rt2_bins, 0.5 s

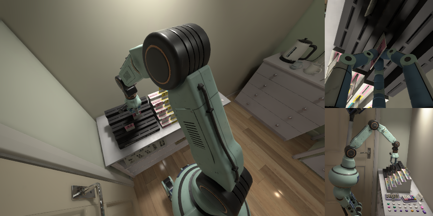R 481 121 955, 1 0 -100, 100 0 1, 4, tips 0 -11 147, 8 5 146, -9 5 146. Base. Head -29 52. Camera 38 174 1525, 54 -30 -79, -48 -88 0

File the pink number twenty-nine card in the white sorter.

0 130 121 170 128 128 128 255 128 133 125 123 126 125 134 125 124 128 128 128 128 128
